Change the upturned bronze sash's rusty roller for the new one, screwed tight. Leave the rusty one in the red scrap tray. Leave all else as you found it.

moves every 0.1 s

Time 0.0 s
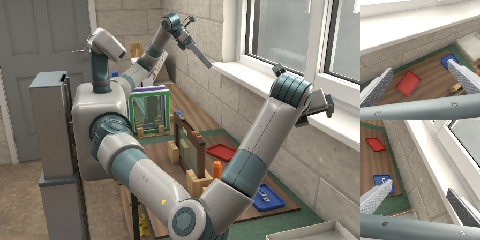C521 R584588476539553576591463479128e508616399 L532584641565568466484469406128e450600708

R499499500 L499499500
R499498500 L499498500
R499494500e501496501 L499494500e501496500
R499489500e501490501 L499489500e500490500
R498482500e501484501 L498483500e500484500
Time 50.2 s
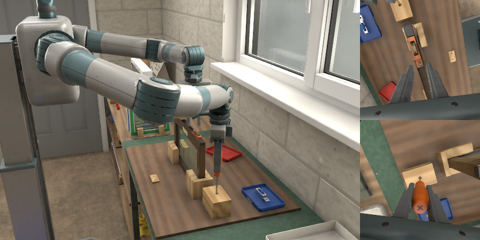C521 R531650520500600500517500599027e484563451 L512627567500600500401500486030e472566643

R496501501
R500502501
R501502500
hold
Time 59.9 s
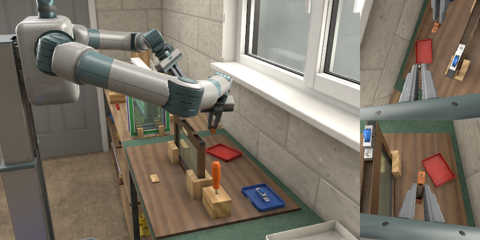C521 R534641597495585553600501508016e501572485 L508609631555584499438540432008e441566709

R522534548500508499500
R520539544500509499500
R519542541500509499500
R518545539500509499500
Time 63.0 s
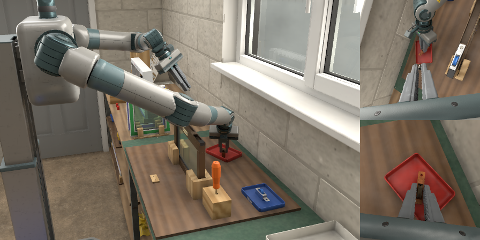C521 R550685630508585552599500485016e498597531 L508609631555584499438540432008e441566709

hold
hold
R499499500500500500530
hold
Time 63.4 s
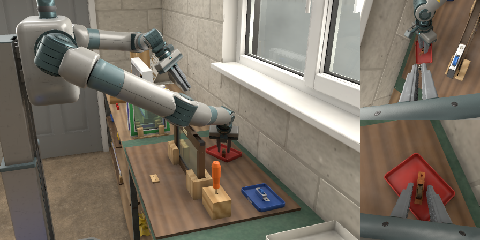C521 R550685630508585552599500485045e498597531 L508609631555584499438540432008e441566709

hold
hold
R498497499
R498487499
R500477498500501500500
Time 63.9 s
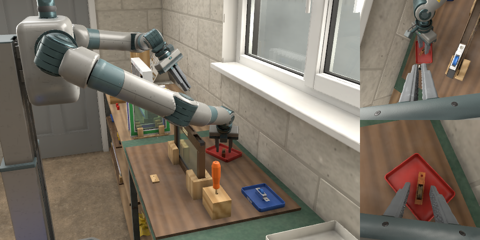C521 R550685630508585552599500485046e498597530 L508609631555584499438540432008e441566709

R503473491500507500500
R505478483499513500500
R507487476499519500500
R508493474500521500500
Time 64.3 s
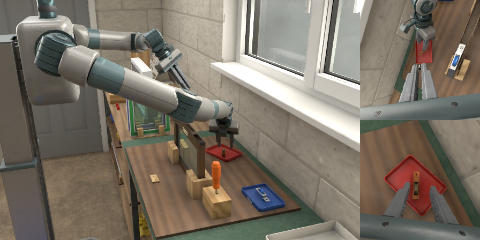C521 R552677626515585550596500472046e501591522 L508609631555584499438540432008e441566709

R509498473500523501500
R510498472500523501500
R509499472499523501500
R509499471499523500500
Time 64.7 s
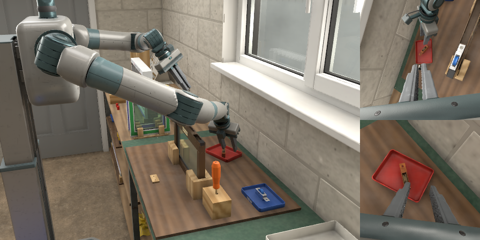C521 R556677616527586544585500447046e501590514 L508609631555584499438540432008e441566709

R509499472499523500500e499501489
R509499471499524501500
R509499471499524501500 L499499499
R508498471500523501500
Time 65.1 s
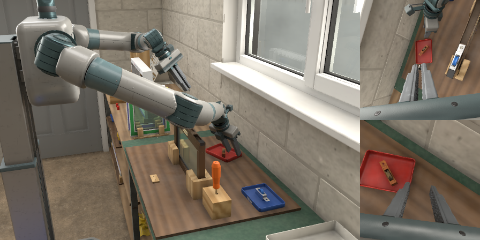C521 R560677606538587533566500425046e501591510 L508609631555584499438540432008e441567709

R508499471500523500500
R508499471499523500500
R508499471499523501500
R508498471499523501500
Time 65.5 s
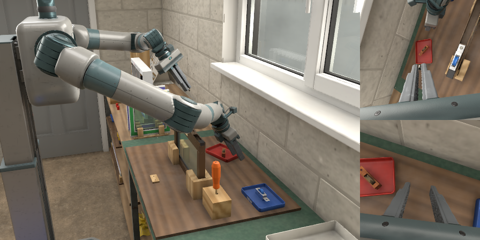C521 R563676596545587521542500409046e499593507 L508609631555584499438540432008e441567709

R507499471500523501500
R507498471500523501500
R507499470499523501500e499501503
R507499470499524501500e500500505
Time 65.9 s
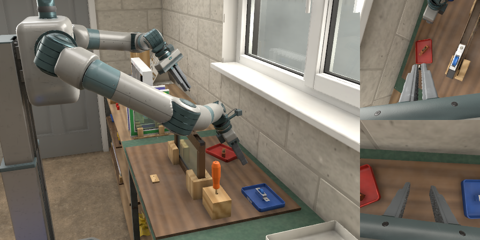C521 R566676585547588508515501401046e499594506 L508609631555584499438540432008e441567709

R506499471499524500500
R506498471500523500500
R505498471500523500500
R506499471500523501500
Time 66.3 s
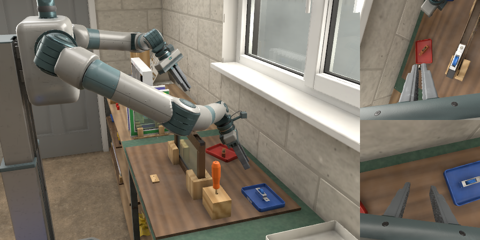C521 R569676575547588494486501401046e498595506 L508609631555584499438540432008e441567709

R505499471500523501500
R505499471500523501500
R505499471500523501500
R505499472500523501500
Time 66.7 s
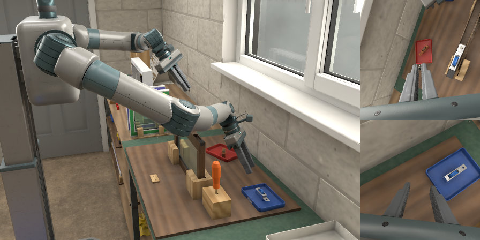C521 R571676565542589481458501409046e498596507 L508609631555584499438540432008e441566709

R505498472500523501500
R504498471500523500500
R504498471500523500500
R504498472500523500500
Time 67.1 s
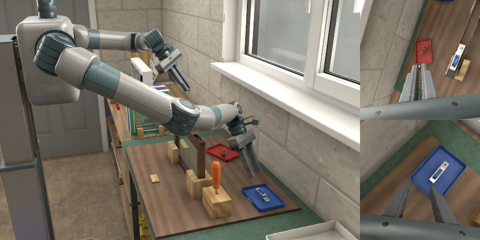C521 R573676556535589472437501422046e498596509 L508609631555584499438540432008e441566709

R504498472500523501500
R504498473500523501500
R504499473501523500500
R503498473501523500500
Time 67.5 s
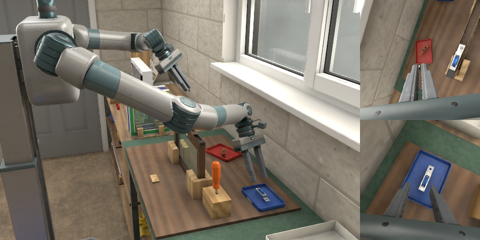C521 R575676545524590463416500446046e499595512 L508609631555584499438540432008e441566709

R503499475500521500500
R502499479500518500500
R501503486500512500500
R500506491500507500500
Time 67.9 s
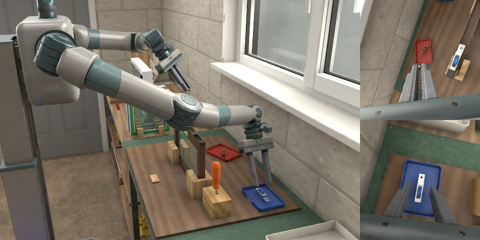C521 R577677537514590459406500467046e500594516 L508609631555584499438540432008e441566709

R499506497
R498503499
hold
hold
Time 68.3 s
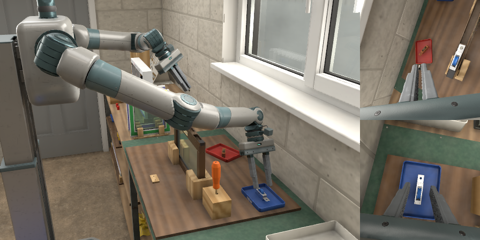C521 R577679536513590459405500469046e499594518 L508609631555584499438540432008e441566709

hold
R498504502
R497509505
R497513505
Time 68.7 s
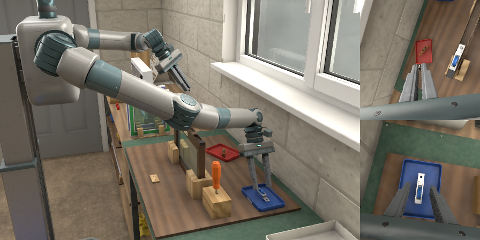C521 R576681537513590459405500469046e499595519 L508609631555584499438540432008e441566709

R498514502
R498513500
R498510500500500499500
R498506499
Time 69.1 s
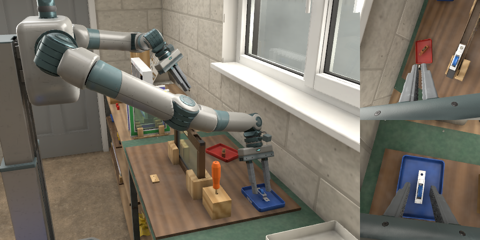C521 R576686538513590459405500469046e498597522 L508609631555584499438540432008e441566709

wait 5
R498498500
hold
hold
R498498500500500500460
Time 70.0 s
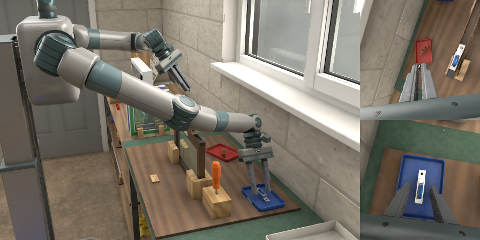C521 R576686538514590459405500469046e498597523 L508609631555584499438540432008e441566709

R498498500500500500460
R498498500500500500464
hold
hold
R498497500
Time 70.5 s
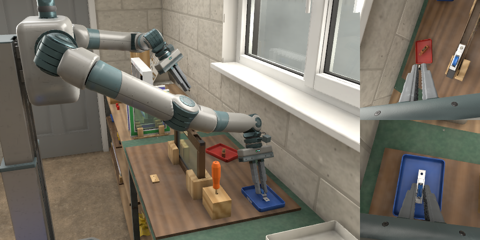C521 R576686538514590459405500469016e498597523 L508609631555584499438540432008e441566709

R498491500
R498483499
R498477500500498500500
R496476500500495500500
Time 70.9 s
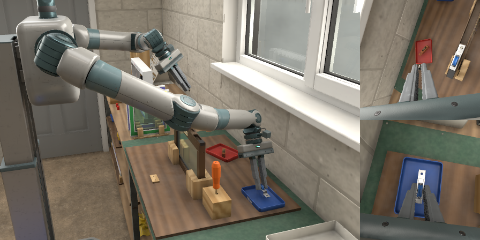C521 R576681538514590459405500468016e499596519 L508609631555584499438540432008e441566709

R494478501500489500500
R492480501500484500500
R491481502500481501500
R490481503500479501500
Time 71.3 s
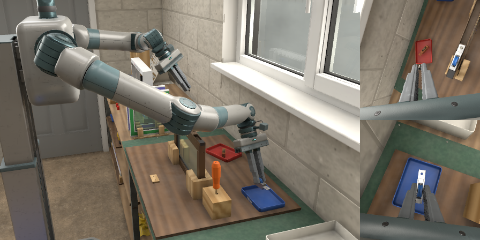C521 R574674539522590462413500450016e499594507 L508609631555584499438540432008e441566709

R490480504500478501500
R489480504500477500500
R489481504500477500500
R489481504500477500500
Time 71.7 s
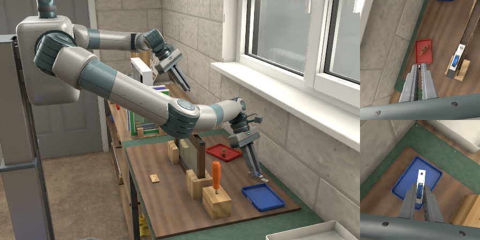C521 R570667540532590470431500428016e498592495 L508609631555584499438540432008e441566709

R489480505500477500500
R489480505500477501500
R489481505500477501500
R489481505500477500500
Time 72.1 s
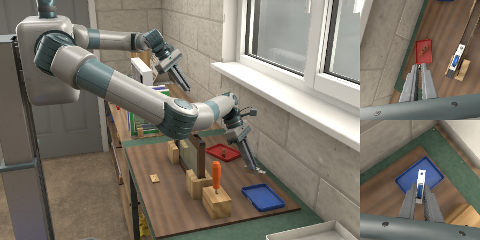C521 R567661542539590480454500411016e496588485 L508609631555584499438540432008e441567709

R489480505500477500500
R488480505500477500500
R488480506500477500500e496484478
R488481505500477500500
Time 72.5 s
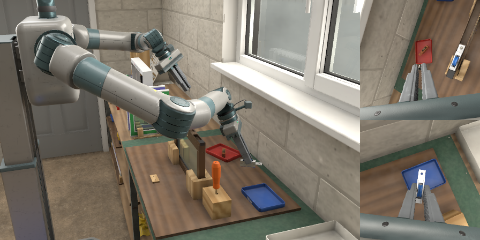C521 R563654544544590492481500402016e494584476 L508609631555584499438540432008e441567709

R489481505500478501500
R489483505501480501500
R491486504501484500500
R493490503500488500500
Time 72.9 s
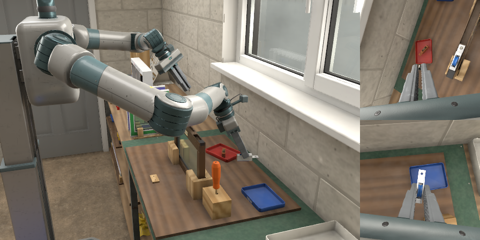C521 R560649545544590502505500400016e492579469 L508609631555584499438540432008e441567709

R495493503500492500500
R497496501
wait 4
R499498501
hold
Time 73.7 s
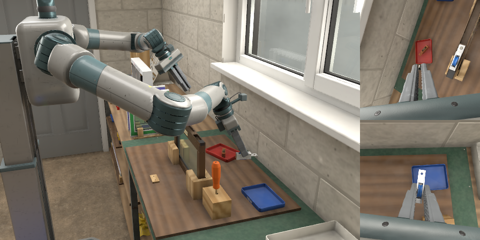C521 R559648545543590504510500400016e491578467 L508609631555584499438540432008e441567709

hold
R498497502500498500500
R495495502500494500500
R493492503500490500500
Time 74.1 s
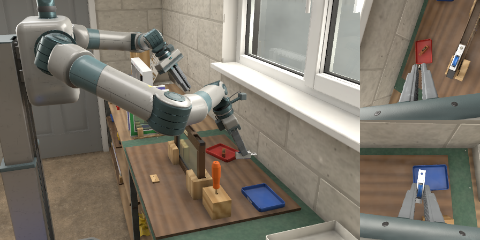C521 R559647546543590506514500401016e491577467 L508609631555584499438540432008e441567709

R490490503500487500500
R486488505500483500500
R483488506500480500500
R480488507500477500500
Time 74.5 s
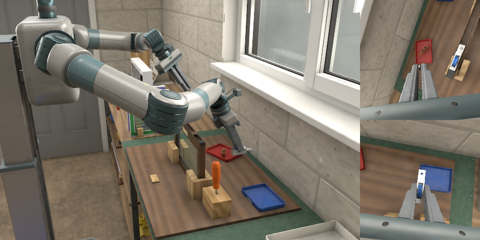C521 R554643548541590515534500406016e489575462 L508609631555584499438540432008e441567709

R479488507500477500500
R478488507500476500500
R478488507500477500500
R478488507500477500500e495488489
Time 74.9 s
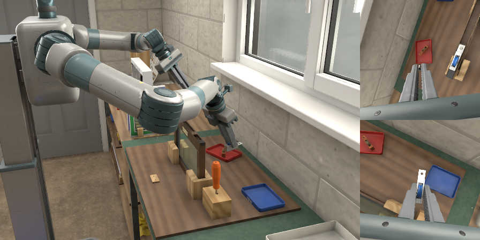C521 R547640550535590526560500420016e486572457 L508609631555584499438540432008e441567709

R478488506500477500500
R478488506500476500500
R478488506500477501500
R478488506500477501500
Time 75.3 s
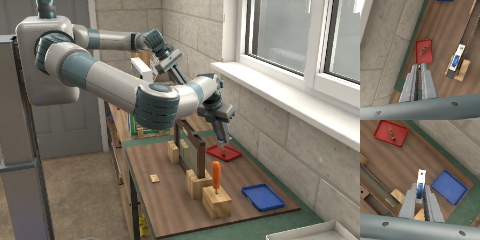C521 R539636552526590535580500440016e484568453 L508609631555584499438540432008e441567709

R478488507500477500500
R477488506500477500500
R477488506500477500500
R477487506500476500500
